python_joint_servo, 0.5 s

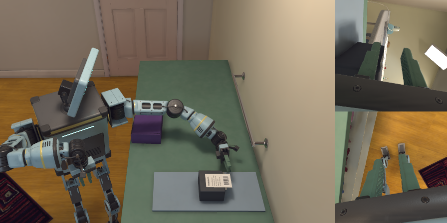R joints 134 22 -99 102 116 -86 74, 406 -56 217, 6 1 -100, 5 -100 0, 24. L joints 100 71 -121 47 40 52 145, 587 645 110, 94 -35 -6, 2 -11 99, 33. Torso joints 497. Base. Camera 1432 -166 1435, -68 36 -64, 47 88 -1
right.servo_j([2.342, 0.389, -1.736, 1.782, 2.021, -1.503, 1.288])
right.gripper.move(0.024)
left.servo_j([1.741, 1.231, -2.113, 0.820, 0.698, 0.902, 2.537])
left.gripper.move(0.033)
torso.move(0.497)
base.move(0.000, 0.000, 0.000)

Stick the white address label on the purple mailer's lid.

left.servo_j([1.718, 1.184, -2.098, 0.789, 0.716, 0.886, 2.534])
